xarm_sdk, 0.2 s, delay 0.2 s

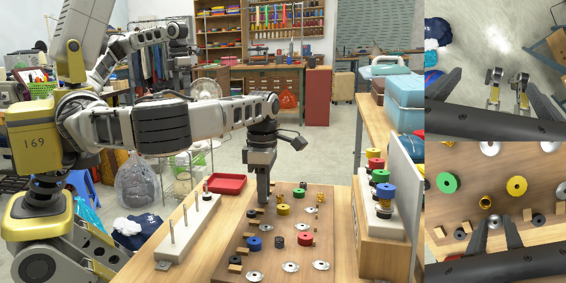R 409 -364 31, 0 0 -100, -65 -76 0, 27. L 404 199 212, 0 0 -100, 0 -100 0, 110. Base. Camera 32 -1014 377, 35 89 -27, 92 -38 -6
right.set_servo_cartesian([408.7, -363.5, 30.6, -179.9, -0.2, -40.7])
right.set_gripper_position(206)
left.set_servo_cartesian([403.7, 199.0, 212.0, 179.9, 0.0, 0.0])
left.set_gripper_position(850)
base.move(0.0, 0.0, 0.0)

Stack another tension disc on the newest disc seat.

right.set_servo_cartesian([406.1, -362.2, 54.5, -180.0, -0.1, -40.7])
right.set_gripper_position(0)
